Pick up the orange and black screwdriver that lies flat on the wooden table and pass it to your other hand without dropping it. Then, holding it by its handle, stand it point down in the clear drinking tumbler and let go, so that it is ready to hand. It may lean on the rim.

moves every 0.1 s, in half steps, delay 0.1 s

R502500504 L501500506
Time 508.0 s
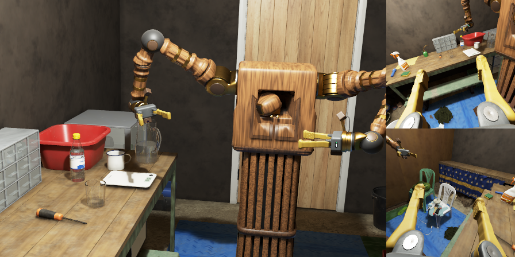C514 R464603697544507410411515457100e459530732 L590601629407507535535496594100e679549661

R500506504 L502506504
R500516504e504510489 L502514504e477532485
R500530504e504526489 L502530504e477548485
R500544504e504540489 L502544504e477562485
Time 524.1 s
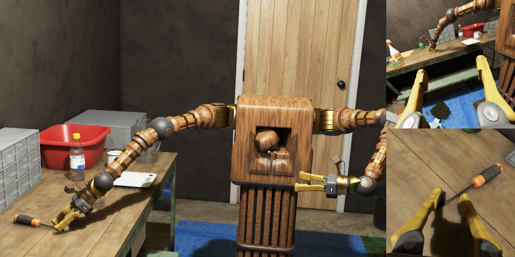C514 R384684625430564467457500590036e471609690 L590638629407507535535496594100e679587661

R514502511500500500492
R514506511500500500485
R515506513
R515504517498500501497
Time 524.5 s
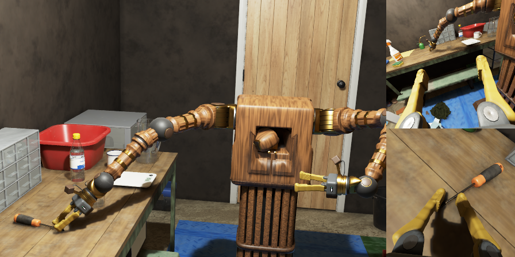C514 R384685625430564467457500591021e471610690 L590638629407507535535496594100e679587661

R520502523
R521502534499498503497
R523504547501498502500
R521504556500500500485
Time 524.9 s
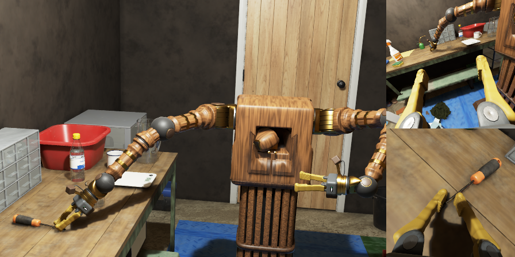C514 R385686627430564467458500591015e473608688 L590638629407507535535496594100e679587661

R518504563
R512506565
R507512564
R507510555
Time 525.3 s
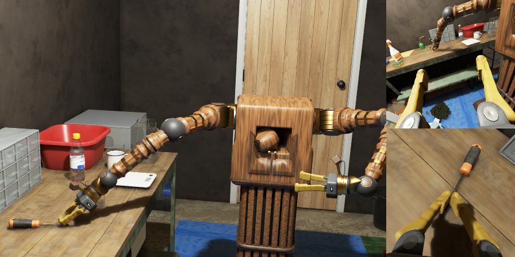C514 R386685635430563466457501590000e484609680 L591638629407507535535496594100e679587661

R520508546503502496500
R536508538504500494500
R568506529505500491500
R590506525507500488500
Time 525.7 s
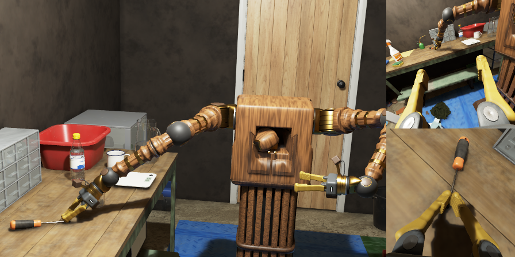C514 R387685641431564467457501590000e489609677 L590638629407507535535496594100e679587661

R607506518508500485500
R609508513508500485500
R605508509508500485500
R595508507508500485500
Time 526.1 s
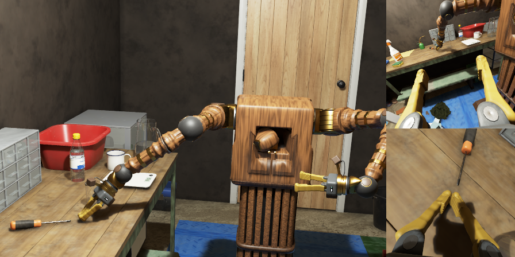C514 R403685643435570469457501590000e500602672 L590638629407507535535496594100e679587661

R582508504507500488500
R571508503505500488500
R558508505505500491500
R546506506505500493526
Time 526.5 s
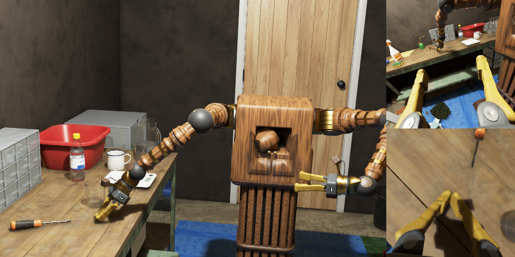C514 R418685643440575472457500590000e509595671 L590638629407507535535496594100e679587661

R529506508
hold
hold
R504502507499502498522
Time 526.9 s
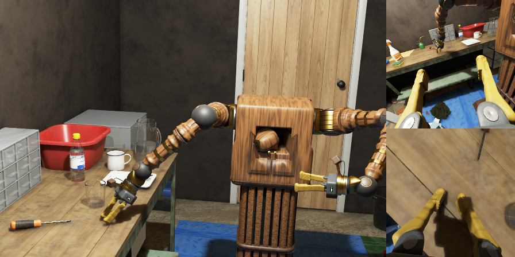C514 R423685643442577473457499590024e511592671 L590638629407507535535496594100e679587661

R502486508500502496500
R497472508500502491500
R488466508502502486500
R479466502500502482500
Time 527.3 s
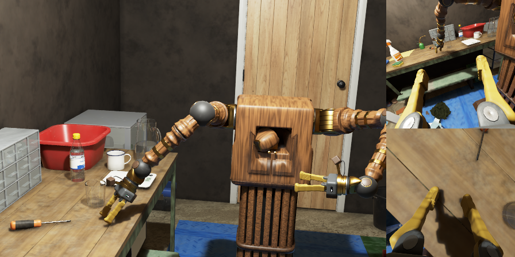C514 R423683643444578474458500591048e508587673 L591638629407507535535496594100e679587661

R471460492498502483500
R470456488494502483500e314474652
R462458490495502480500e345524633
R450464494497504475500
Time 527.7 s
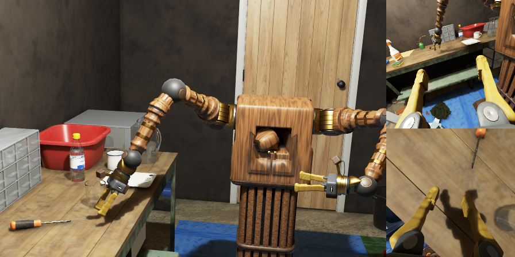C514 R418675641451584474460505592048e479571695 L590638629407507535535496594100e679587661

R447474497499504476500
R454482502498504479500
R473490504500502487500
hold
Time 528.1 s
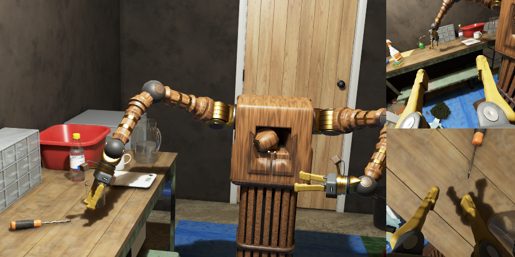C514 R410670639462589474463511592048e461579712 L590638629407507535535496594100e679587661

hold
hold
hold
hold
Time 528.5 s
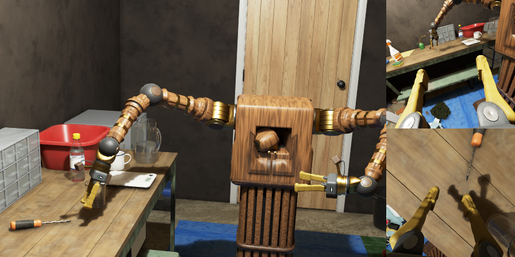C514 R407670639466590475464512593048e459581714 L590638629407507535535496594100e679587661

hold
R500500504
hold
hold
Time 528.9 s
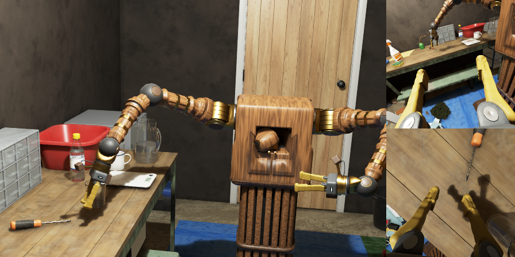C514 R407670639465590475464512593048e459581714 L590638629407507535535496594100e679587661

hold
hold
L502504504
Re509522473 L502508504e479524486
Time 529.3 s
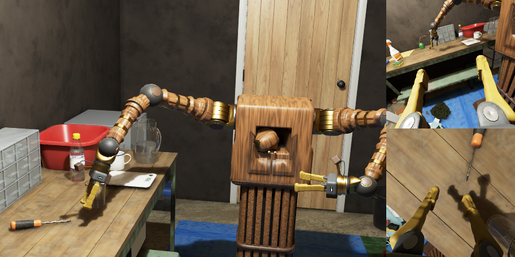C514 R407670639465590475464512593048e459582714 L590638629407507535535496594100e679587661

Re508526476 L502514504e479530486
R503496505e509530478 L502520504e479536486
Re508534480 L500526504e479542486
Re509536482 L500532504e479548486
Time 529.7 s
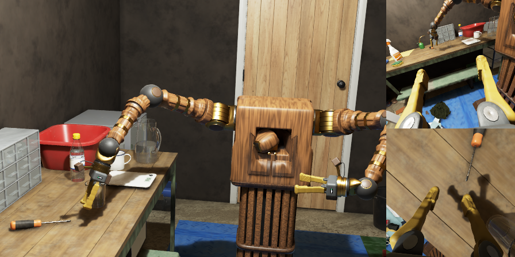C514 R407670639465590475464512593048e459582714 L591641629407507535535496594100e679589661

Re509540482 L500536504e480554487
Re509542482 L502542504e480558487
Re509546482 L502546504e480562487
Re510548484 L501548502e479566486
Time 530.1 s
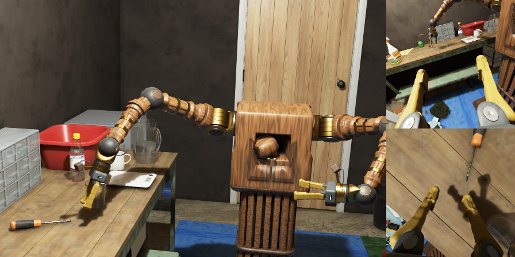C514 R407670639465590475464512593048e460586716 L590647629407507535535496594100e679595661

Re509550482 L501552502e480568487
Re509550482 L501552502e479568486
Re510548479 L500554504e479568486
Re510548479 L500554504e479568486
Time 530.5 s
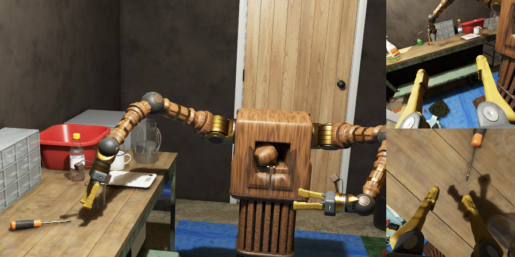C514 R407670639465590475464512593048e460591718 L591656629407507535535496594100e678604660

Re511550477 L500554504e480568487
R501500506e511552477 L502552504e482568486
Re512552474 L502548504e483566488
Re512552474 L501544502e483564488
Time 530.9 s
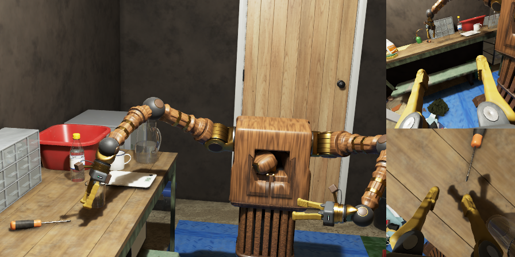C514 R407669639465590474464512593048e461597720 L590664629407507535535496594100e678613660

R503500505e511548472 L501540502e481558489
Re510544471 L501536502e480552487
Re509538469 L502532504e482546486
R503502505 L500526504e482542486
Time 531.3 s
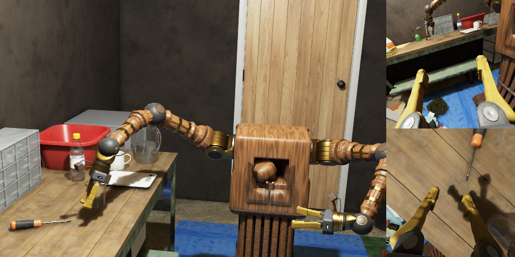C514 R407670639465590475464512593048e462603721 L591672629407507535535496594100e678621660

L500520504
hold
L502506504
hold
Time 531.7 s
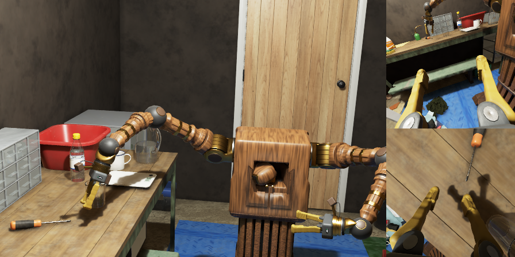C514 R407670639465590475464512593048e462605721 L590676629407507535535496594100e678624660

hold
hold
R487498504497502508497
R468496503495502516500
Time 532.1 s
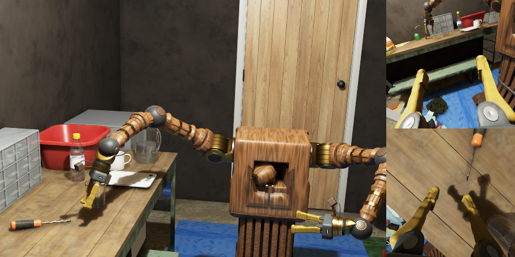C514 R407670639465590475464512593048e462605721 L591676629407507535535496594100e678624660

R442494500494502528500
R425496497491502536500
R415500495489504541500
R411504495488504544500
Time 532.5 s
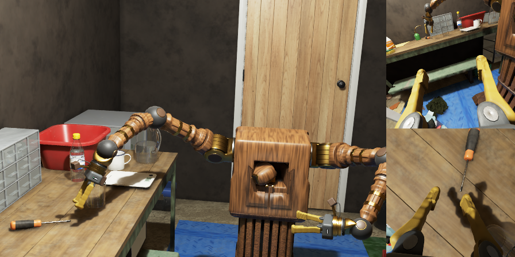C514 R398669638453584472464511593045e463605720 L591676629407507535535496594100e678624660

R409508496488504544500
R412514494488502544500
R422516496488502539500
R436518496490502534500
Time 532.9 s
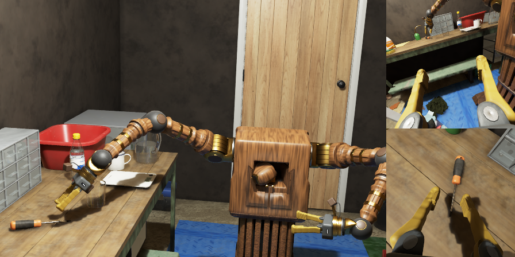C514 R382670636433567468464508593045e464609713 L591676629406507535535496594100e678624660

R454514498493502526500
R470512502495500521500
R487506504
R498504505
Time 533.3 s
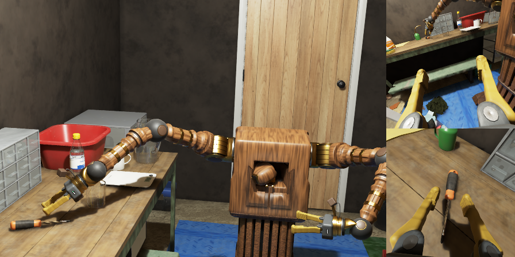C514 R371673634423554466463506593045e465616706 L591676629406507535535496594100e678624660

hold
hold
hold
R497516504501500502500
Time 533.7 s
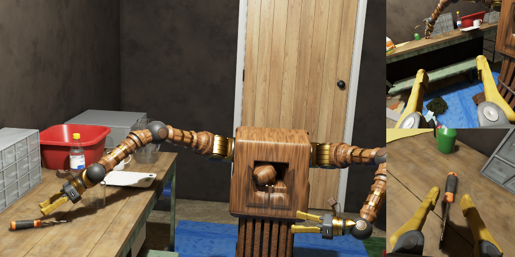C514 R370673634422552466463506593045e465617704 L591676629407507535535496594100e678624660

R487532497
R480546496
R481548498
R487540502
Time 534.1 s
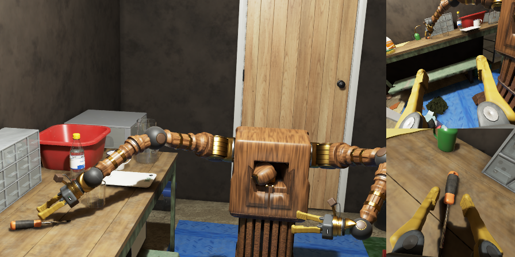C514 R367678632422552466463505593045e463624703 L591676629407507535535496594100e678624660

R494534505
R499522507
R504510509499500503460
R509502509498500501460
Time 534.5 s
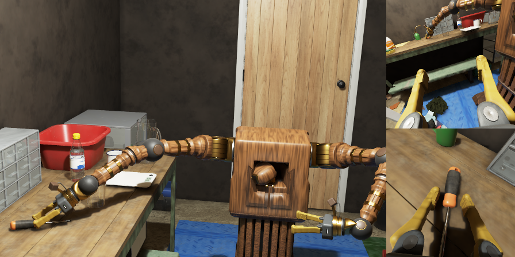C514 R364684631421552466463505593045e462635702 L591676629406507535535496594100e678624660

R511500508500500500460
R512498510500500500467
hold
hold
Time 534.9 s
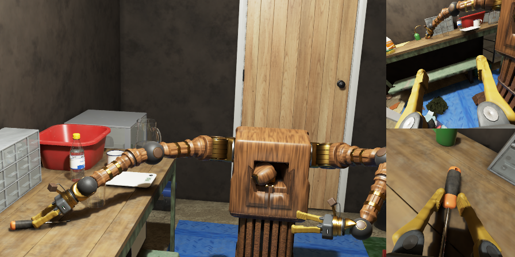C514 R363685631421552466463505593024e462637702 L591676629407507535535496594100e678624660

hold
hold
hold
hold
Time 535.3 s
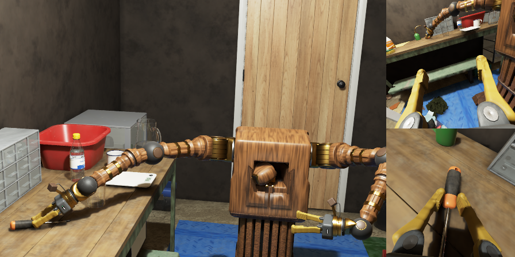C514 R363685631421552466464505593024e462637702 L591676629407507535535496594100e678624660

R520476513
R528452515499496503500
R538422519500486504500
R547412523501474506500
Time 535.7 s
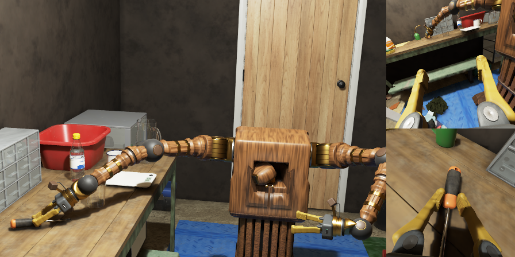C514 R363683631421552466463505593024e462632703 L590676629407507535535496594100e678625660

R554412527504464507500e514400542
R561418528504458507500
R568424529504454507500
R572428529502452508500e522428545
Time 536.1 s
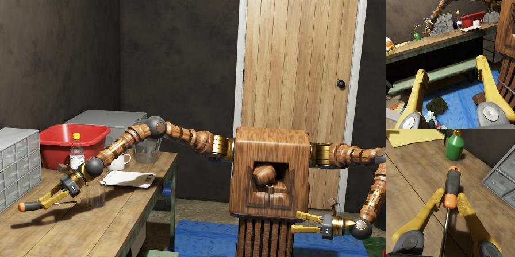C514 R371666635427549452446502584024e464611712 L591676629407507535535496594100e678625660

R575434530503452510500
R579438530503452510500
R582444531502454508500
R586448529502452508500
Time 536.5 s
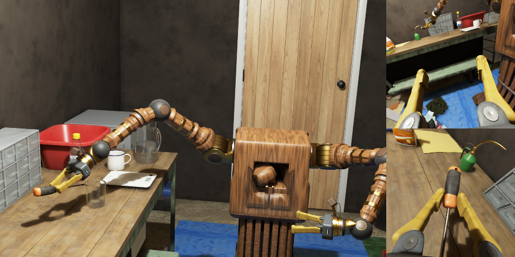C514 R380655638439547436427498568024e467597725 L591676629407507535535496594100e678625660

R588452528503452510500
R590456529503452510500e537460506 L497500504498500501460
R592460528504452509500e545462487 L483490511496498500500
R594464527504452509500e550464471 L465480520492498502500
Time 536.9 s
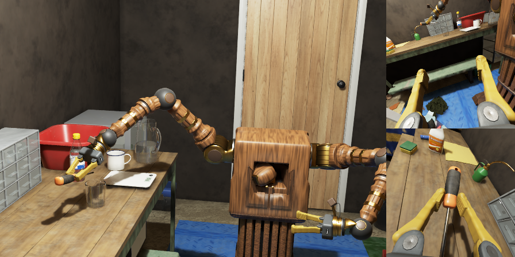C514 R395645643457545422411493545024e472588735 L591676629407507535535496594099e678625660

R596470526504452509500e550468462 L438464533486496503500
R598474527504452509500e548474458 L418454541480496505500
R600478526504450509500e546478453 L405448547476494505500
R601482524504450509500e544484449 L400448550476494505500
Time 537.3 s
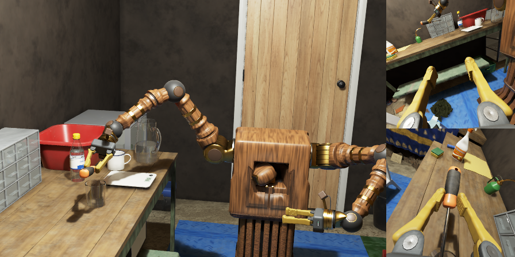C514 R413639649480545413402486515024e482580736 L581670633406507533533504594060e677621661

R601486524504450509500e541490444 L397444549474494506500
R603490523503450510500e541494439 L395446550474494506500
R603494523503450510500e540498436 L395446550474494506500
R605498522503450510500e540502431 L393448550476494505500
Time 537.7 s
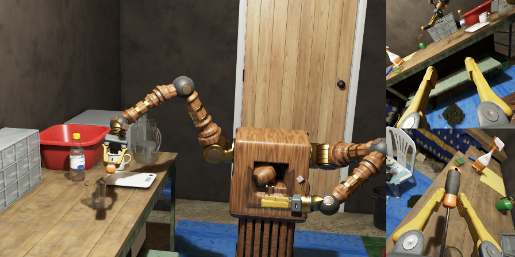C514 R430636653503547412403481486024e491576731 L563661641405509529530519593060e672616661

R604502520504450507500e538506428 L392452547476494505500
R604506520504450509500e540510422 L390454548476494505500
R603508518504450509500e541514420 L389458546475494508500
R603512518504450509500e537514430 L391462545477494507500
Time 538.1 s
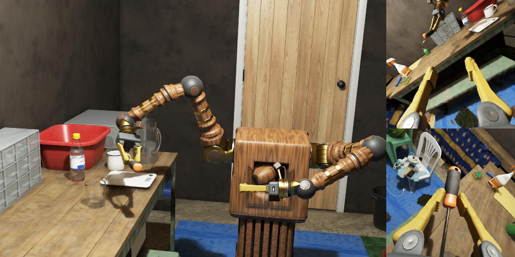C514 R448635657525549417412477459024e500574724 L544652649404510525527534590060e663614659

R603514518504450507500e531512449 L399472539479494506500
R604518516504450507500e527508464 L411482533480496505500
R604520516503450510500e525506470 L430492526485496505500
R603522514503450510500e527506469 L450498516491496504500
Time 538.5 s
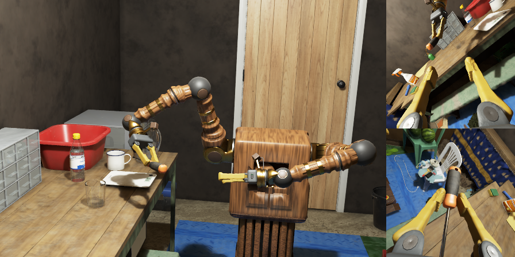C514 R466637661545553428428474436024e507574718 L526646656403511521523547585060e651618655

R602524512503450510500e528510466 L471500510
R599528511504450509500e529512463 L487502506
R589528509504454507500e526514463
R580526508504460507500e523514462
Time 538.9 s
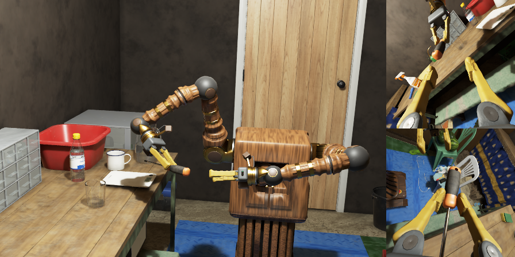C514 R481640663559556442448472419024e514573716 L519646657402510519522551584060e646622654

R561522506503470505500e516514465
R545516505502478504500e511514468 L499502507498500501500
R524510504501486502500
hold
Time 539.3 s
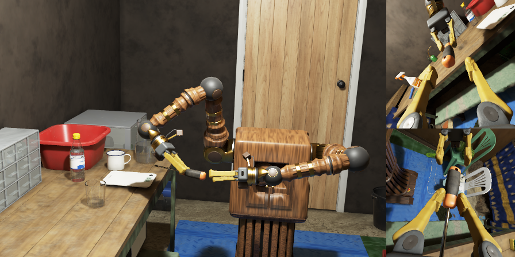C514 R495645664569560459470472409024e519573714 L519646657402510519521551583060e646623654

R502502504
hold
hold
hold
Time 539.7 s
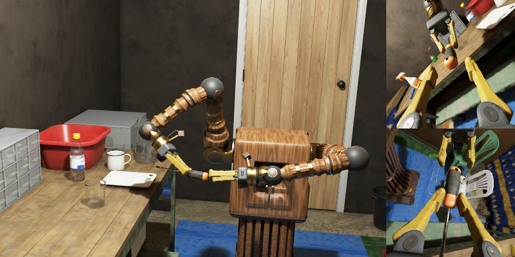C514 R497645664570560461473472408024e519574713 L519646657402510519521551583060e646623654

hold
L500504509
hold
hold
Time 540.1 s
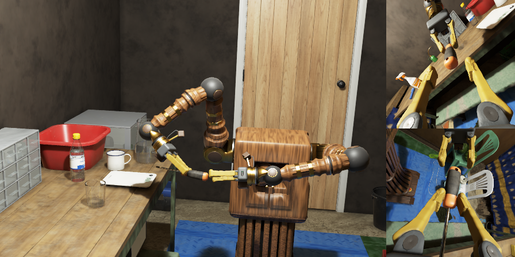C514 R497645664570560461473472408024e519574713 L519646657402510519521551583060e646623654

L501504506
hold
hold
L480504510501498497500
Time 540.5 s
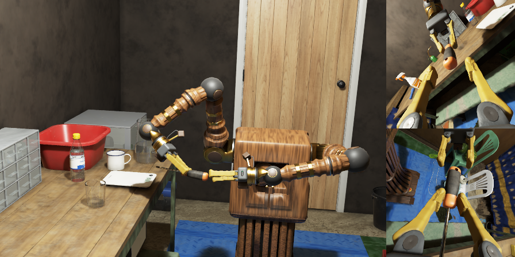C514 R497645664570560461473472408024e519574713 L519646658402510519521551583060e646623653

L460504513
L444506517501498497500
L442508518
L451508518
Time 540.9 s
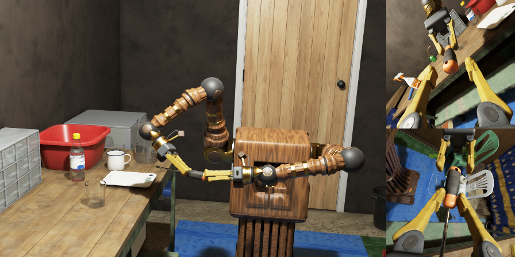C514 R497645664570560461473472408024e519574713 L513646659402511519522551583060e641624653

L461508517
L477506512
L488504508500498500460
L495504507500500500460
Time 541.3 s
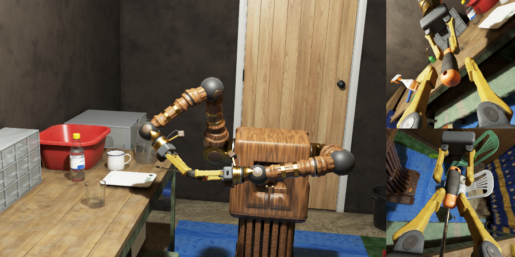C514 R497645664570560461473472408024e519574713 L506647660402511519522551584060e634626654

L497504508500500500460
L499504507500500500460
L499504507500498500466
hold
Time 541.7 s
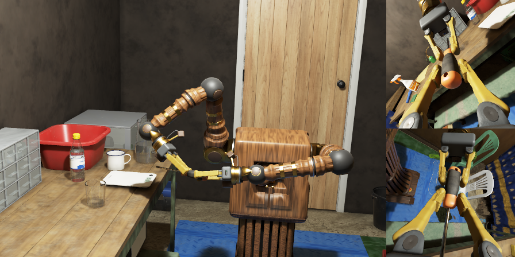C514 R497645664570560461473472408024e519574713 L505647661402511519522551583033e633626654

hold
L501504506500500500500
hold
hold
